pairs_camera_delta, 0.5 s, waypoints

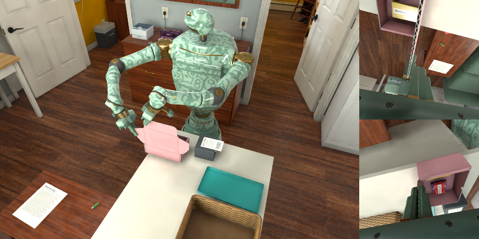R -236 74 1364, 47 78 42, 39 -61 69, 2. L -167 17 1249, -38 58 72, -38 61 -69, 0. Base. Camera 1088, -1 -75 -66

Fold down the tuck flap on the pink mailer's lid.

R: position x=+1 y=+2 z=+2 rotation rx=+0.3 ry=-0.4 rz=+0.1 grip=-2 | L: position x=+11 y=-1 z=+32 rotation rx=+0.1 ry=+0.0 rz=+0.0 grip=+33 | base forward=+0 left=+0 turn_left=+0.0
